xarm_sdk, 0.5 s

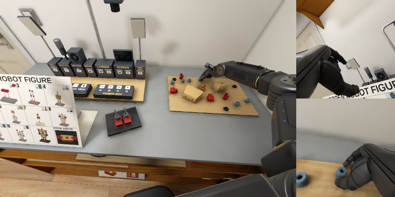R 664 -493 863, 26 33 -91, 78 -63 0, 19, tips 12 17 105, 13 61 106, 6 36 62, -8 34 55, -18 33 50. L 460 361 1176, 78 -19 -60, -62 -13 -77, 36, tips 13 -6 104, 13 -73 105, 5 -37 62, -8 -34 55, -18 -33 50. Base. Head -12 48. Camera 130 -17 1354, 65 -14 -74, -21 -98 0
right.set_servo_cartesian([663.5, -493.3, 863.2, -179.8, -24.9, 51.1])
right.set_gripper_position(202)
right.move_thumb(12.4, 17.1, 104.7)
right.move_index(12.7, 61.3, 105.5)
right.move_middle(5.7, 36.3, 62.0)
right.move_ring(-7.9, 33.6, 55.5)
right.move_little(-17.9, 32.8, 49.8)
left.set_servo_cartesian([460.5, 360.9, 1176.4, -127.7, -12.5, -94.0])
left.set_gripper_position(383)
left.move_thumb(13.0, -5.8, 104.3)
left.move_index(12.7, -72.8, 105.4)
left.move_middle(4.9, -36.8, 62.5)
left.move_ring(-8.0, -33.7, 55.1)
left.move_little(-17.7, -32.7, 49.9)
base.move(0.0, 0.0, 0.0)
head.move(-12.4, 48.0)

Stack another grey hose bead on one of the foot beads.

right.set_servo_cartesian([663.7, -493.4, 857.3, -180.0, -25.0, 51.1])
right.set_gripper_position(136)
right.move_thumb(12.4, 22.1, 104.7)
right.move_index(12.7, 56.3, 105.5)
right.move_middle(5.7, 36.5, 61.9)
right.move_ring(-7.9, 33.6, 54.9)
right.move_little(-17.7, 32.8, 49.7)
left.set_servo_cartesian([460.2, 360.7, 1176.6, -127.7, -12.5, -94.0])
left.set_gripper_position(385)
left.move_index(12.8, -72.1, 105.4)
left.move_ring(-7.9, -33.9, 54.5)
left.move_little(-17.6, -32.7, 50.0)
base.move(-0.1, -0.1, 0.0)
